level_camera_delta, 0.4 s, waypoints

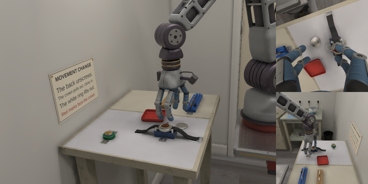R 89 352 770, 0 100 0, -62 0 -78, 78, tips 18 -51 147, 18 43 145, -18 45 146, -18 -43 145. Camera 417, -3 33 94, 100 9 0

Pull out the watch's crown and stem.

R494503499500561500471t500514490i500482486m500483484r500518485
